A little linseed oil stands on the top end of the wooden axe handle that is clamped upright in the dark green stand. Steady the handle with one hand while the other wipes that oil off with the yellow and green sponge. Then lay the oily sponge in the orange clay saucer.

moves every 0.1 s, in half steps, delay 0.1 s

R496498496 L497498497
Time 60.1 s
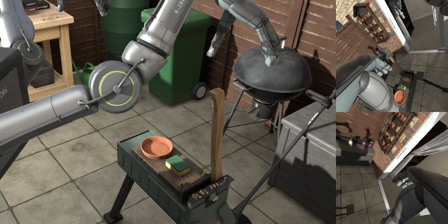C532 R551585462500600500599500489114t518487647i525624648m505625649r485625645l467623622e479590424 L442585532500600500401500510114t518513647i525376648m505376649r485375645l467377622e358558593

R496502496 L497502497
R496514496e497512503 L497512497e507516504
R496530499e497528503 L496530496e506532503
R496548499e499546504 L496546496e507548504
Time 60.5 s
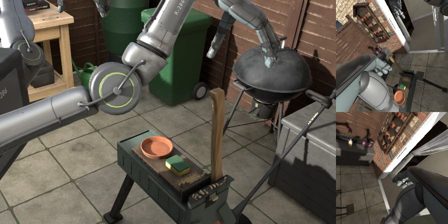C532 R551586462500600500599500489114t518487647i525624648m505625649r485625645l467623622e479591423 L442587532500600500401500511114t518513647i525376648m505376649r485375645l467377622e359559593

R496558499e501560501 L497560497e514558514
R496560496e501562501 L497560497e515562516
R497556497e500556503 L497556497e513558510
R497550497e499550501 L497550497e507554504
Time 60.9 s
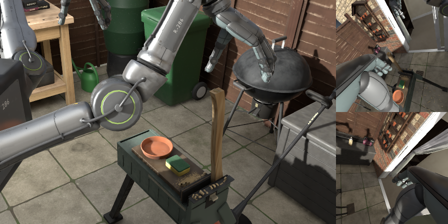C532 R551598462500600500599500489114t518487647i525624648m505625649r485625645l467623622e480603424 L442598532500600500401500510114t518513647i525376648m505376649r485375645l467377622e360570595

R496550496e499550501 L494550497e507554504
R493550496e499550501 L494550497e508556506
R496550496e499550501 L496550496e507554504
R497550497e497548503 L497548497e507552504
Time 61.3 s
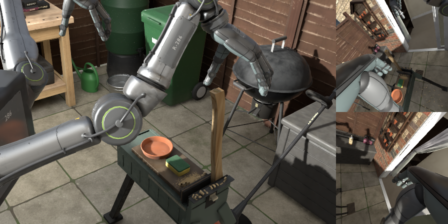C532 R551607462500600500599500489114t518487647i525624648m505625649r485625645l467623622e480613424 L442607532500600500401500510114t518513647i525376648m505376649r485375645l467377622e359580595

R497548497e497546503 L497548497e506550503
R496540499e494538503 L497540497e503548497
R494526497e494524503 L497528497e499536493
hold
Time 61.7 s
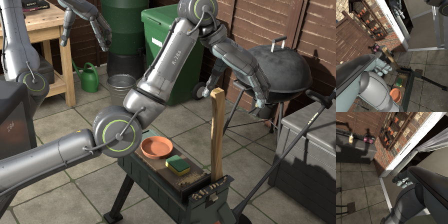C532 R551615462500600500599500489114t518487647i525624648m505625649r485625645l467623622e479620424 L442615532500600500401500511114t518513647i525376648m505376649r485375645l467377622e359588594

hold
hold
hold
R499502499
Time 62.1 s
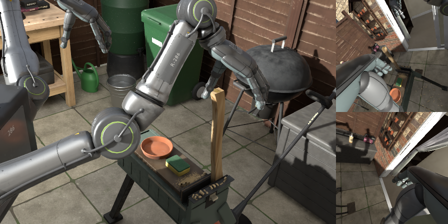C532 R551615462500600500599500489114t518487647i525624648m505625649r485625645l467623622e479620424 L442615532500600500401500510114t518513647i525376648m505376649r485375645l467377622e358588593

hold
Ri501506498m500488501r499512496
Ri502505498m500487501r498512496
Ri502505498m499487501r497512496
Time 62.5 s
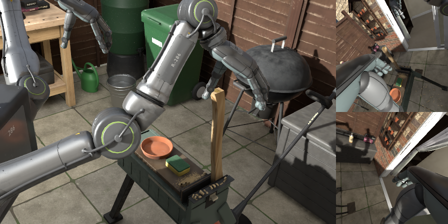C532 R551615462500600500599500489114t518487647i526627647m505615650r484634642l467623622e479620424 L442615532500600500401500510114t518513647i525376648m505376649r485375645l467377622e358588593

Ri502505498m498487500r497512495
Rm499487499r498512494
Ri501505498m500487499r499512494
Ri500505498m501488498r499511493
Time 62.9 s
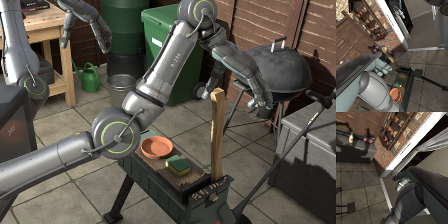C532 R551615462500600500599500489110t518487647i528631646m503600649r481649635l467623622e479620424 L442615532500600500401500510114t518513647i525376648m505376649r485375645l467377622e358588593

Ri500505498m501488498r499511492
Ri500505497m501488497r499511492
Ri501505498m501488497r499510491
Ri501505497m501489496r499510491
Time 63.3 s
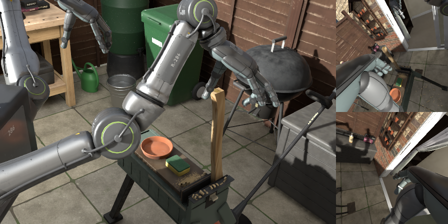C532 R551615462500600500599500489105t518487647i528637643m505584646r480663626l467623622e479620424 L442615532500600500401500510114t518513647i525376648m505376649r485375645l467377622e358588593

Ri501508496m500489496r499509491
Ri500507496m500489495
Ri500507496m500489495r500503496
Ri500505497m501490494
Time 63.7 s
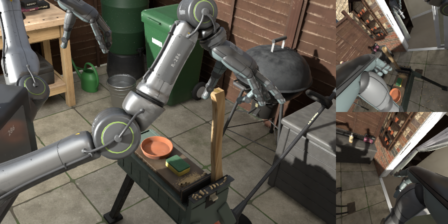C532 R551615462500600500599500489102t518487647i529644639m505570640r479671617l467623622e479620424 L442615532500600500401500510114t518513647i525376648m505376649r485375645l467377622e358588593

Rm501490494r500501499
R493496496i501505497m500491494
R492496494i501505497m500491493
Ri500504497m500491493
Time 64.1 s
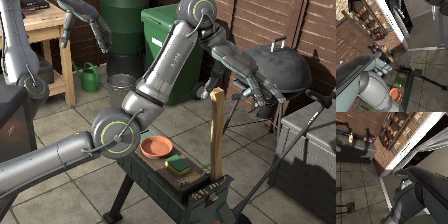C532 R551615462500600500599500489100t518487647i529651635m505558632r479673616l467623622e479620423 L442615532500600500401500510114t518513647i525376648m505376649r485375645l467377622e358588593

Ri500504497m501492493
Ri500505496m500492492
Rm500493492
Ri501504496m500493492
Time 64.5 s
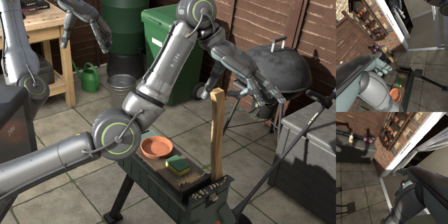C532 R551615462500600500599500489096t518487647i529654632m506548622r479673616l467623622e479620423 L442615532500600500401500510114t518513647i525376648m505376649r485375645l467377622e358588593

R496500499503500500500i501504496m501494492 L501504499t500497501i500504501m500504500r500504500l500503501
R496500499506498500500m501495492 L511512503501500501500t500493501i500507501m500507500r500507500l500505503
R496502501511494500500 L530530510501498504500t500490501i500510501m500510500r500510500l500507504
R496506504517490503500m500498497 L549552519503498509500t500489500i500510500m500511500r500511500l500506503
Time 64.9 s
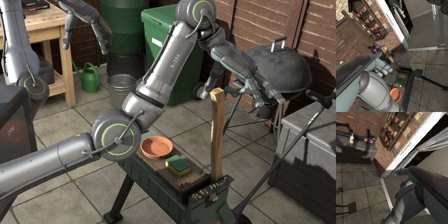C532 R550615462500600503600500491093t518487647i530654632m507541613r479673616l467623622e480621422 L444617533499600500401499510105t518506648i525384650m505382649r485382645l466382625e362589595

R494510506524488504500 L569572525504496510500t500497500i500501500m500501500r500505500
R494514508531484506500 L580586528504496510500t500487501i500505500m500503500r500504500l500503501
R491512508534482506500 L585594526503496509500t500499500i500500499m500502500
R489512508537482506500 L583598525503496506500t500499499i500503499m500504500r500502500
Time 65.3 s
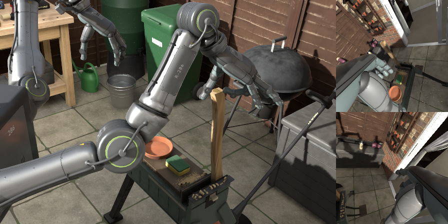C532 R550617465496598518600504500092t518487647i530654632m507540612r479672616l467623622e483627417 L457631538492600501401492508088t518495649i525390650m505388649r485389645l468391629e380593604

R486512508537482506500 L582600523500496503500t500498500i500501500
R484512510537482506500 L582600523500494500500t500484500i500508501m500505500
R484512510537482506500 L582602523497492497500t500501500i500501500m500501500
R486514511535480507500 L580602522497490497500i500498500
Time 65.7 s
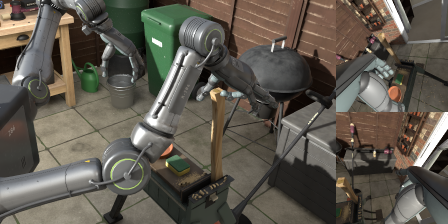C532 R548619468490592538599506512092t518487647i530654632m507540612r479672616l467623622e486636410 L472649543490599500401490505077t518488649i525395650m505392649r485389645l468392629e400606613

R484516513535480507500 L579604521494488494500
R486516514537482506500 L578604525493486493500i500498500
R484516513537482506500 L575604525492484491500
R483518514538484507500 L573604526490480490500
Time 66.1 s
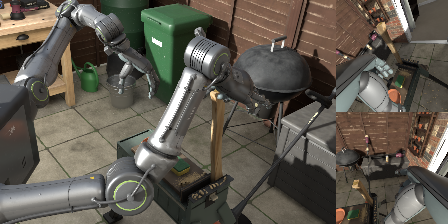C532 R546622472482582555597505524092t518487647i530654632m507540612r479672616l467623622e488645404 L486667547492600495400492498089t518498648i525390649m505391649r485390645l468392629e413622618

R483520514538484507500 L572606528489478489500
R484522515537484509500 L573608532490474487500
R481520515537484509500 L573608535489472486500
R479518515537484509500 L570606532487470484500
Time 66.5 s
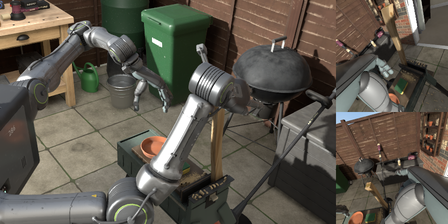C532 R543625475473567569594503534092t518487647i530654632m507540612r479672616l467623622e489656400 L500686551500599487401497484090t518498648i525390649m505391649r485390645l468392629e421649621

R476520512538484507500 L568606532485466481500
R474520511538484507500 L566608533483464480500
R473520510537486509500 L563610533483462480500
R472518511538486510500 L560612533483462480500
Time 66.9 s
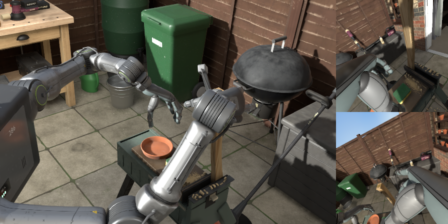C532 R539628478463549579590499543092t518487647i530654632m507540612r479672616l467623622e488669398 L513704556513597478406504465090t518498648i525390649m505391649r485390645l468392629e422677619

R472518511538486510500 L556616532483462480500
R473518510538486510500 L551620529483462480500
R474516511535488510500 L541620524486466483500
R479514515531490509500 L531614517489472486500
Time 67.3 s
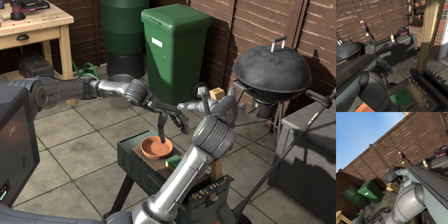C532 R534630481454529584587494549092t518487647i530654632m507540612r479672616l467623622e485682398 L523724561528592472417509445090t518498648i525390649m505391649r485390645l468392629e418705610

R487510518525494506500 L520596512493480490500
R493506521518496504500 L508572506497488494500
R497502517 L503542503
R497500508
